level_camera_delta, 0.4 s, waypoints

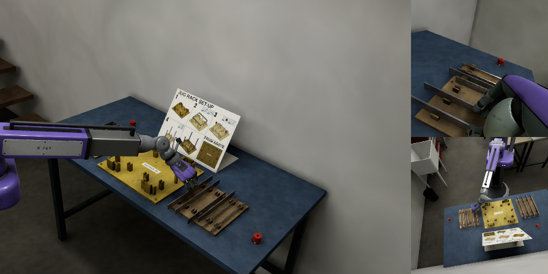R 31 1035 1376, 24 92 30, 78 0 -63, 20, tips 15 30 122, 21 65 123, 4 66 123, -12 66 120, -28 68 108. Base. Camera 1105, 4 50 86, 100 -9 0

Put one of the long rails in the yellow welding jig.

R500543500500501499490t500506500i500495499m500494500r500492500l500499500
